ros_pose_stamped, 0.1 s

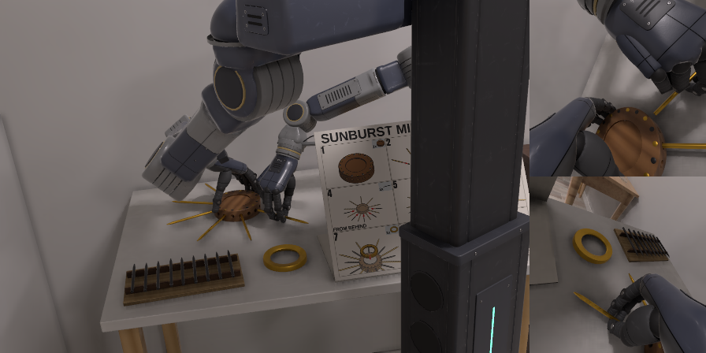R 437 -33 824, 1 1 -100, -31 95 0, 1, tips 15 39 124, 23 54 125, 6 55 125, -10 42 56, -22 42 51. L 574 12 830, 1 0 -100, -14 99 0, 96, tips 15 19 120, 21 -110 121, 4 -110 123, -12 -105 122, -28 -103 103. Base. Camera -626 634 1479, 79 -47 -40, -54 -84 -9
right_pose: {position: {x: 0.4374, y: -0.0330, z: 0.8242}, orientation: {x: -0.159, y: 0.987, z: 0.002, w: 0.006}}
right_gripper: {position: 0.0006}
right_thumb: {thumb_x: 0.0150, thumb_y: 0.0390, thumb_z: 0.1243}
right_index: {index_x: 0.0234, index_y: 0.0544, index_z: 0.1255}
right_middle: {middle_x: 0.0058, middle_y: 0.0549, middle_z: 0.1254}
right_ring: {ring_x: -0.0101, ring_y: 0.0424, ring_z: 0.0560}
right_little: {little_x: -0.0218, little_y: 0.0417, little_z: 0.0513}
left_pose: {position: {x: 0.5735, y: 0.0117, z: 0.8303}, orientation: {x: -0.068, y: 0.998, z: 0.002, w: 0.003}}
left_gripper: {position: 0.0960}
left_thumb: {thumb_x: 0.0148, thumb_y: 0.0187, thumb_z: 0.1205}
left_index: {index_x: 0.0215, index_y: -0.1105, index_z: 0.1214}
left_middle: {middle_x: 0.0041, middle_y: -0.1100, middle_z: 0.1233}
left_ring: {ring_x: -0.0125, ring_y: -0.1046, ring_z: 0.1219}
left_little: {little_x: -0.0280, little_y: -0.1030, little_z: 0.1030}
base: {forward: 0.0000, left: 0.0000, turn_left: 0.000}

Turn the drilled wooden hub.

right_pose: {position: {x: 0.4405, y: -0.0317, z: 0.8211}, orientation: {x: -0.164, y: 0.986, z: 0.004, w: 0.012}}
right_gripper: {position: 0.0000}
right_thumb: {thumb_x: 0.0163, thumb_y: 0.0526, thumb_z: 0.1197}
right_index: {index_x: 0.0218, index_y: 0.0468, index_z: 0.1227}
right_middle: {middle_x: 0.0055, middle_y: 0.0485, middle_z: 0.1225}
right_ring: {ring_x: -0.0106, ring_y: 0.0420, ring_z: 0.0564}
right_little: {little_x: -0.0211, little_y: 0.0408, little_z: 0.0521}
left_pose: {position: {x: 0.5736, y: 0.0119, z: 0.8295}, orientation: {x: -0.067, y: 0.998, z: 0.000, w: 0.003}}
left_thumb: {thumb_x: 0.0130, thumb_y: -0.0008, thumb_z: 0.1257}
left_index: {index_x: 0.0213, index_y: -0.1013, index_z: 0.1244}
left_middle: {middle_x: 0.0048, middle_y: -0.1027, middle_z: 0.1249}
left_ring: {ring_x: -0.0120, ring_y: -0.1031, ring_z: 0.1224}
left_little: {little_x: -0.0280, little_y: -0.1031, little_z: 0.1029}
base: {forward: -0.0001, left: 0.0001, turn_left: 0.000}
